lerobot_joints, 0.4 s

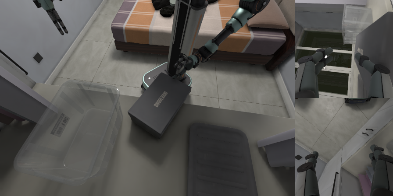R joints 58 0 57 0 -115 -90, 656 -238 314, 0 0 -100, 0 100 0, 126, tips 0 -75 146, 12 74 147, -12 74 147. L joints -58 17 108 29 47 -13, 278 334 195, 99 10 9, 9 1 -100, 55, tips 0 37 145, 12 -35 146, -12 -36 147. Torso joints 693. Camera 659 648 731, -27 -44 -86, -82 57 -3
{"right_j1.pos": 57.7, "right_j2.pos": 0.0, "right_j3.pos": 57.5, "right_j4.pos": -0.1, "right_j5.pos": -115.2, "right_j6.pos": -90.0, "right_grip.pos": 100, "right_thumb_x.pos": 0.0, "right_thumb_y.pos": -74.9, "right_thumb_z.pos": 145.6, "right_index_x.pos": 11.5, "right_index_y.pos": 73.6, "right_index_z.pos": 146.7, "right_middle_x.pos": -11.5, "right_middle_y.pos": 73.6, "right_middle_z.pos": 146.7, "left_j1.pos": -58.2, "left_j2.pos": 16.9, "left_j3.pos": 108.4, "left_j4.pos": 29.1, "left_j5.pos": 46.9, "left_j6.pos": -13.2, "left_grip.pos": 44, "left_thumb_x.pos": 0.0, "left_thumb_y.pos": 36.7, "left_thumb_z.pos": 145.2, "left_index_x.pos": 11.5, "left_index_y.pos": -35.5, "left_index_z.pos": 146.4, "left_middle_x.pos": -11.5, "left_middle_y.pos": -35.7, "left_middle_z.pos": 146.5, "t1.pos": 693.4}

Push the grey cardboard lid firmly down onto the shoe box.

{"right_j1.pos": 57.7, "right_j2.pos": 0.0, "right_j3.pos": 57.6, "right_j4.pos": -0.1, "right_j5.pos": -115.3, "right_j6.pos": -90.0, "right_grip.pos": 100, "right_thumb_x.pos": 0.0, "right_thumb_y.pos": -74.9, "right_thumb_z.pos": 145.6, "right_index_x.pos": 11.5, "right_index_y.pos": 73.6, "right_index_z.pos": 146.8, "right_middle_x.pos": -11.5, "right_middle_y.pos": 73.6, "right_middle_z.pos": 146.8, "left_j1.pos": -49.3, "left_j2.pos": 32.7, "left_j3.pos": 111.9, "left_j4.pos": 48.6, "left_j5.pos": 32.6, "left_j6.pos": -21.1, "left_grip.pos": 44, "left_thumb_x.pos": 0.0, "left_thumb_y.pos": 37.0, "left_thumb_z.pos": 145.6, "left_index_x.pos": 11.5, "left_index_y.pos": -35.4, "left_index_z.pos": 146.3, "left_middle_x.pos": -11.5, "left_middle_y.pos": -36.1, "left_middle_z.pos": 146.3, "t1.pos": 693.5}
